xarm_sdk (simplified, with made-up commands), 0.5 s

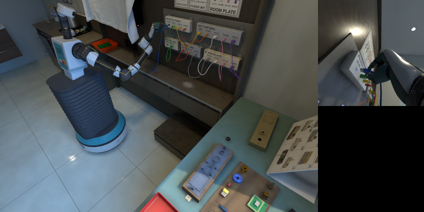R 598 -527 1173, 63 -77 9, -9 4 99, 2, tips 17 33 124, 16 55 126, 6 45 64, -10 43 57, -22 41 52. Base. Camera -488 -1435 1643, 53 51 -68, 65 -76 -7
arm.set_servo_cartesian([597.6, -526.8, 1172.9, 84.9, -2.7, 39.5])
arm.set_gripper_position(21)
arm.move_thumb(16.7, 32.6, 124.3)
arm.move_index(16.1, 55.1, 125.7)
arm.move_middle(6.3, 44.7, 64.0)
arm.move_ring(-9.8, 42.8, 57.0)
arm.move_little(-21.6, 41.2, 51.7)
base.move(0.0, 0.0, 0.0)

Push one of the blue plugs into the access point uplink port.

arm.set_gripper_position(0)
arm.move_thumb(16.0, 40.1, 122.2)
arm.move_index(17.1, 48.0, 123.7)
arm.move_ring(-9.9, 43.6, 56.1)
arm.move_little(-21.9, 41.1, 51.8)
base.move(0.1, 0.1, 0.0)
